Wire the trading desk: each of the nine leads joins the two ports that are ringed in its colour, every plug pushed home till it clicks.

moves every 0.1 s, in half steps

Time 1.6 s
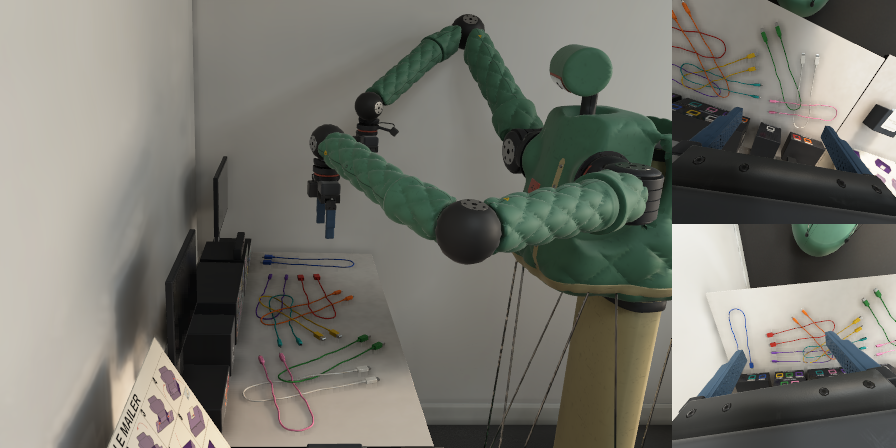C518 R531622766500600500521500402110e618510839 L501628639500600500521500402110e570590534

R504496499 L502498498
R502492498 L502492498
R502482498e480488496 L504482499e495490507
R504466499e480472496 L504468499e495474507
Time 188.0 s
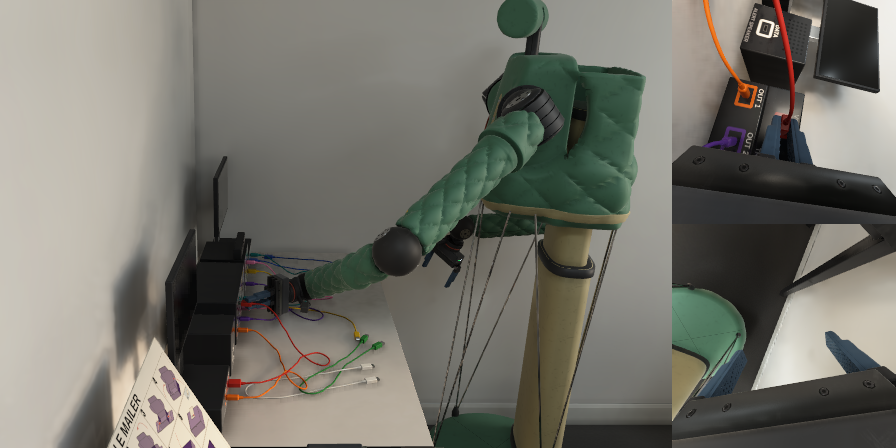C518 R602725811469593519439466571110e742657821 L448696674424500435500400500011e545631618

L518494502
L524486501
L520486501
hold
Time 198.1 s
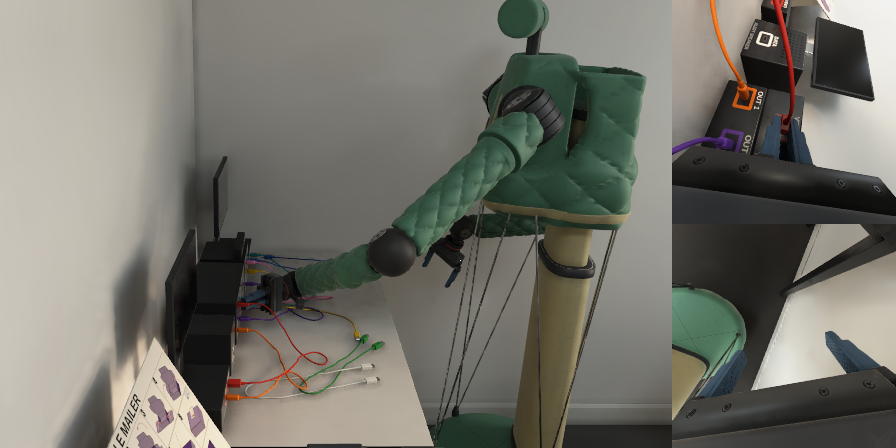C518 R602725811469593519439465571110e742657821 L446696673435500424500400500011e542635624

L500498500
L502498500
hold
hold
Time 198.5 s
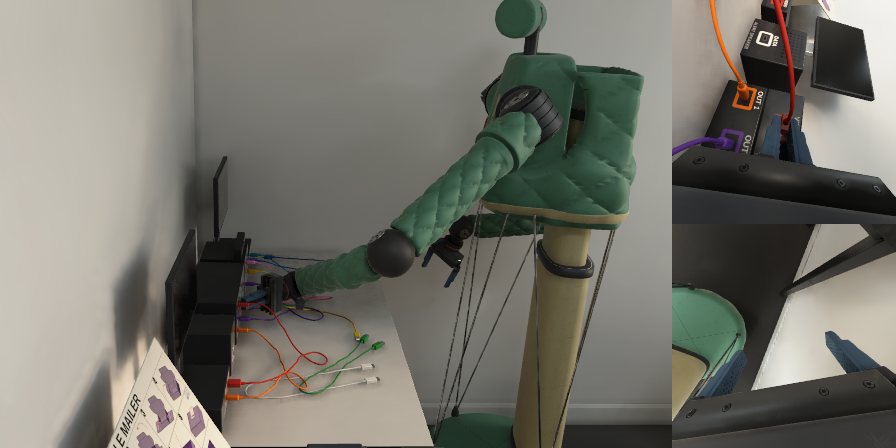C518 R602725811469593519439466571110e742657821 L446696673434500424500400500011e542635624

L500498502502502498513
hold
hold
hold
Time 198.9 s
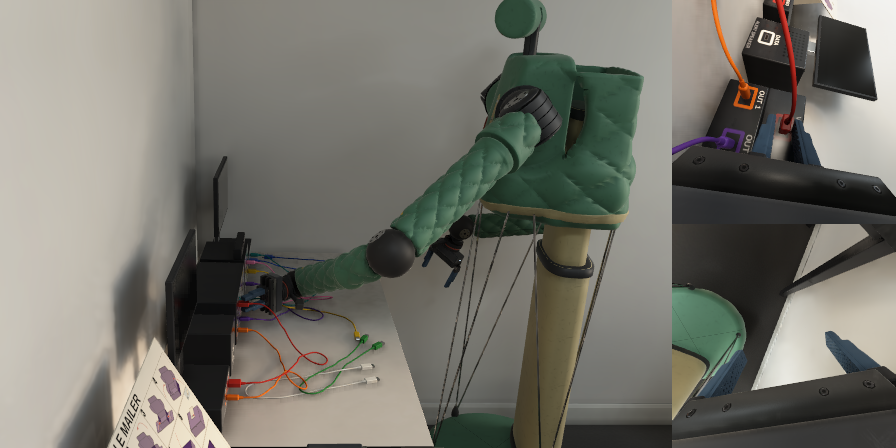C518 R602725811469593519439466571110e742657821 L446697673434501425499400499024e543635623

L505494505
L518494518e495500507
L532492534502500500500e497504510
L532472536518500502500e505500493
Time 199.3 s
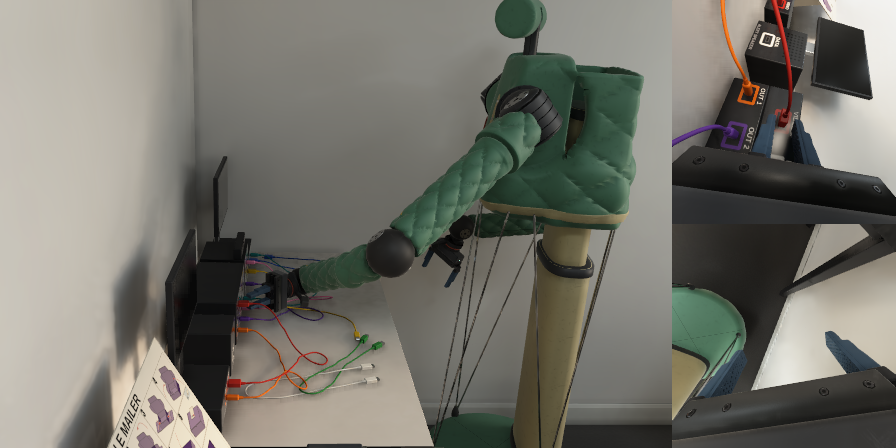C518 R602725811469593519439466571110e742656821 L450696678434503425499400497024e542635624

L527448530538500503500e516490470
L522428519554500505500e524482453
L521422513564500504500e532480441
L529436508566500502500e542484435
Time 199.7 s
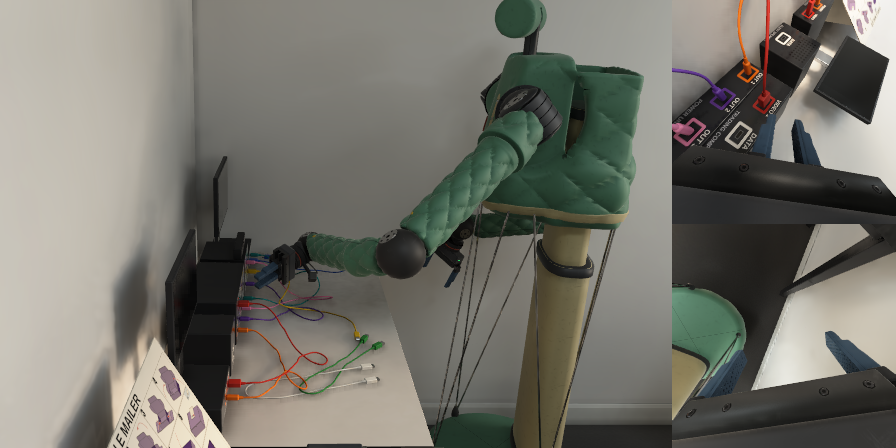C518 R602725811469593518439466571110e742656821 L455681682433532433502410456024e548631614

L544458502567502498500e553486432
L559486497564504492500e566486426
L571502493562506488500e577480419
L578512490559510483500e581468414
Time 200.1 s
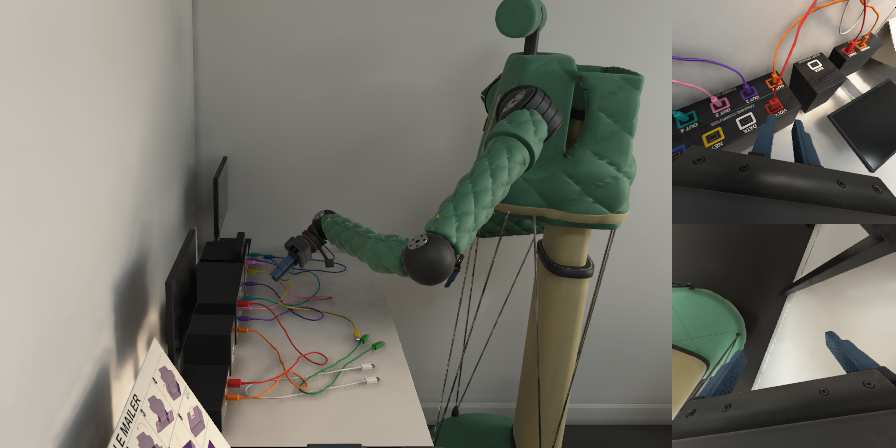C518 R602725811469593519439466571110e742656821 L468679681435563458494440420024e562628598

L580512490557516477500
L586514491554524473500
L588512489550532472500
L590512487540540469500
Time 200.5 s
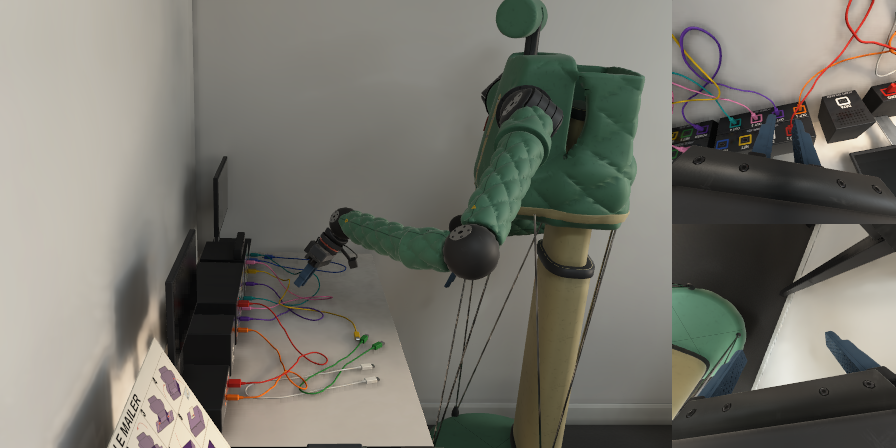C518 R602725811469593519439466571110e742656821 L486682678446584498469478407024e580615578

L591512485532548468500
L589512485524556473500
L583510482515562480500
L577510479506568487500
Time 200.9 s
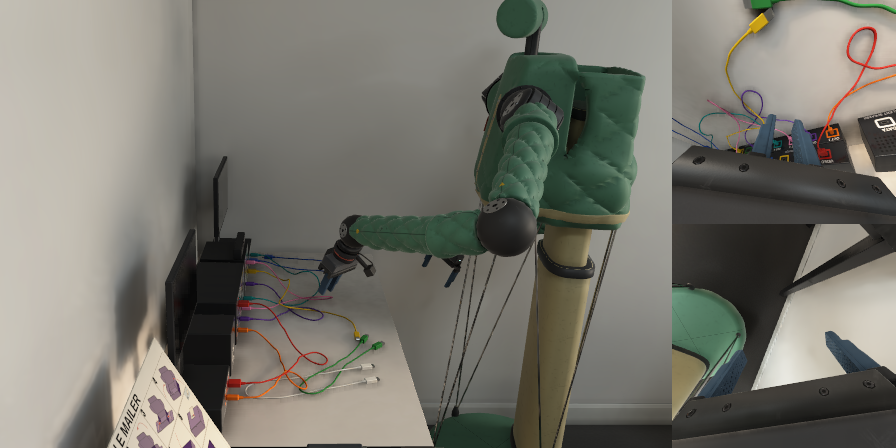C518 R602725811469593519439466571110e742657821 L505685675469590529431499427024e593597566

L569512478501570492500
L563512480498570498500
L563514480500570500500
L561516481502570500500
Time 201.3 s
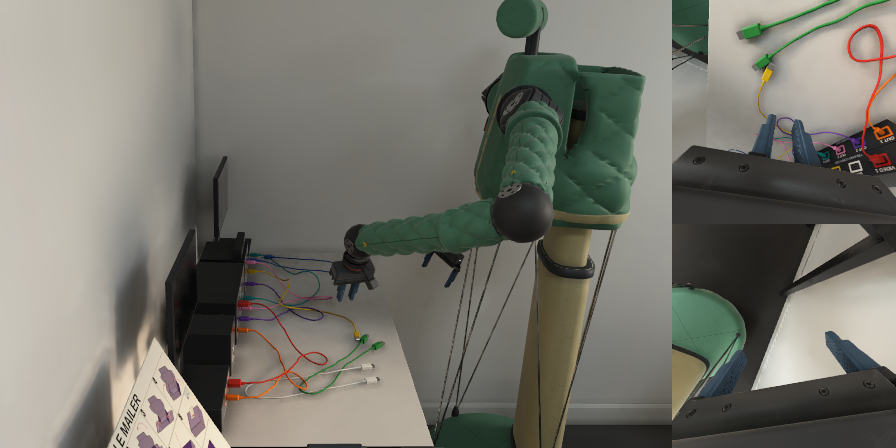C518 R602725811469593519439466571110e742657821 L519688670488591540404501471024e599588562

L559518483506570501500
L556518487508570501500
L554520487508568499500
L550522488510568497500
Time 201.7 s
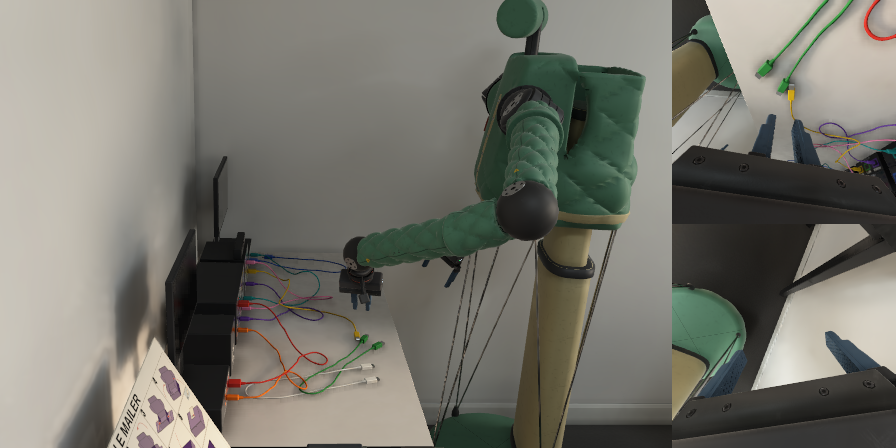C518 R602725811469593519439466571110e742657821 L530693666511588546402501521024e601586561

L550524488512568498500e487514506
L550534488513568496500e478524511
L544544487511564493500
L531554492507544493500
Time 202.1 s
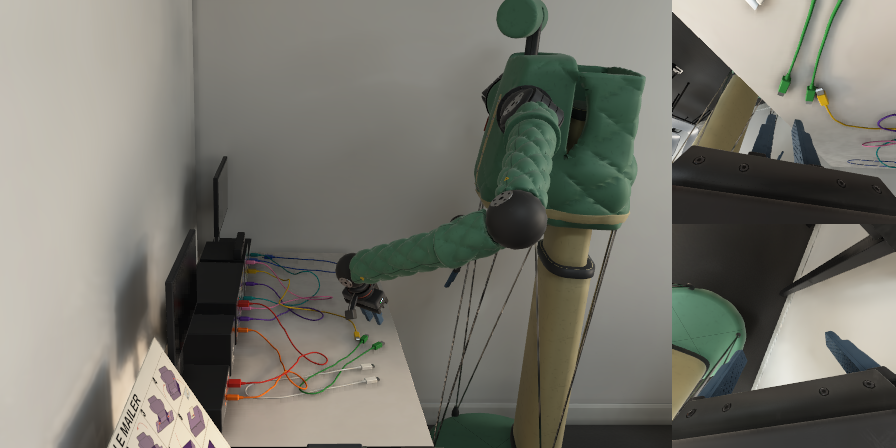C518 R602725811469593519439466571110e742657821 L539702664536583543423501564024e597592563

L517552496504522497500
L508530499
hold
hold
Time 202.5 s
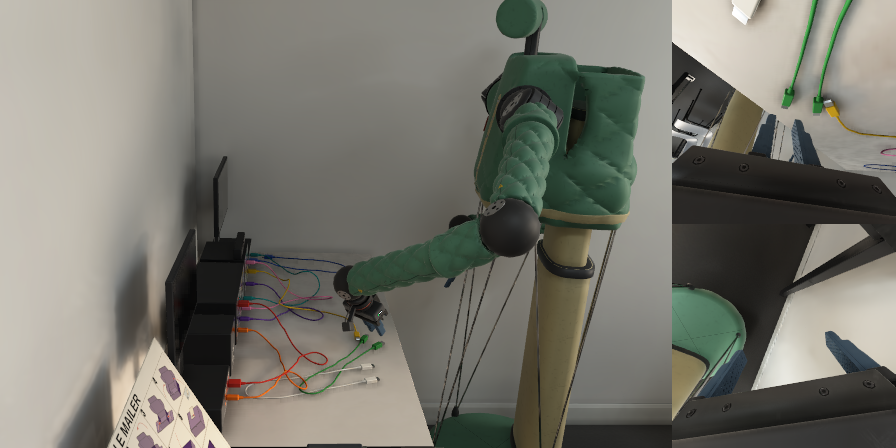C518 R602725811469593519439466571110e742657821 L541707663539582542427500568024e595596565

hold
L502520502498500502507
L500544502
L502552502498498502500
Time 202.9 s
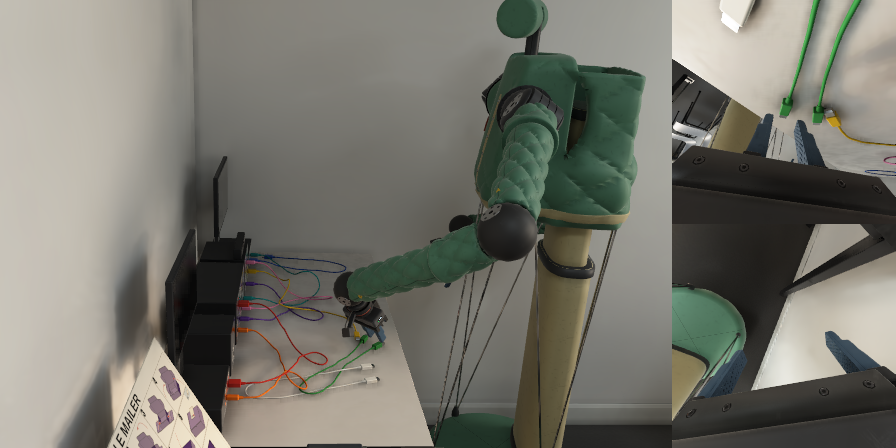C518 R602725811469593519439466571110e742657821 L540714663539583541426501568031e594599566

L500544500
L502524500
L504508501500500502500
hold
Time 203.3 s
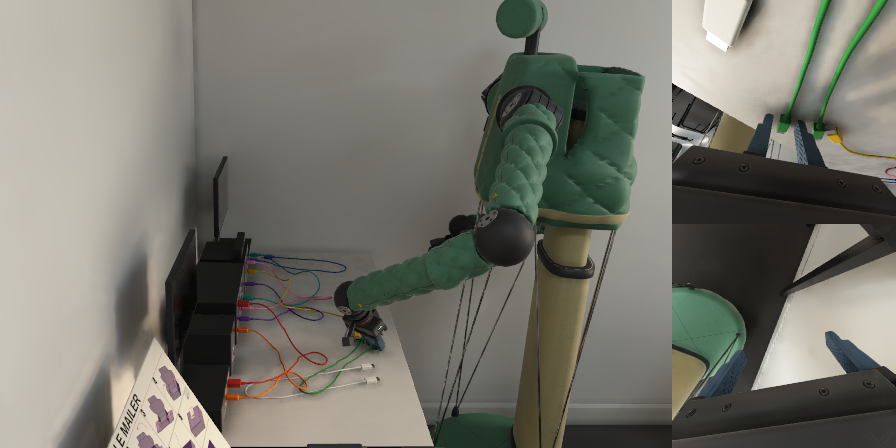C518 R602725811469593519439466571110e742657821 L541719663537583541426500567031e593602567

L502496502
hold
hold
L502498502500500500469
hold
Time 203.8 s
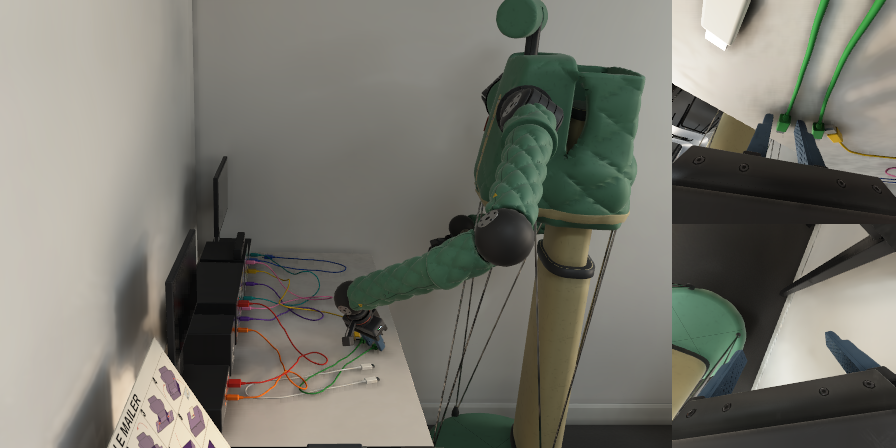C518 R602725811469593519439466571110e742657821 L540719663537583541426500567027e593603568

L502496500
hold
hold
hold
L502482502
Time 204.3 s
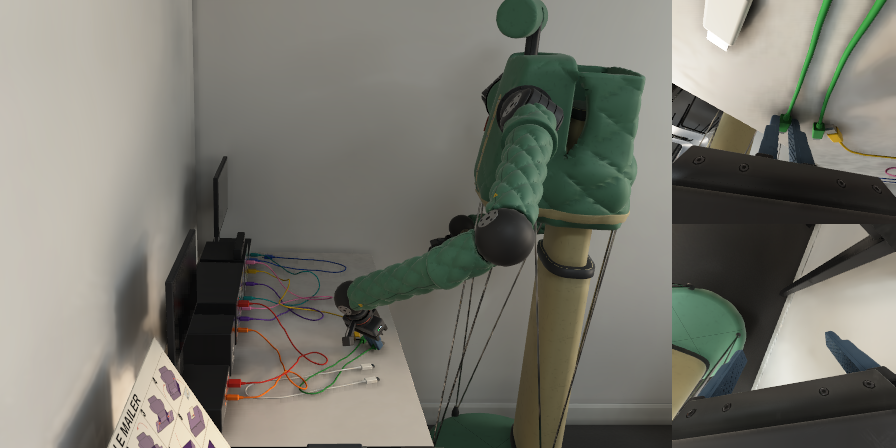C518 R602725811469593519439466571110e742657821 L540719663537583541426500567014e593602567

L502454502
L496424498500492500500
L489404493500478500500
L477396487500460500500
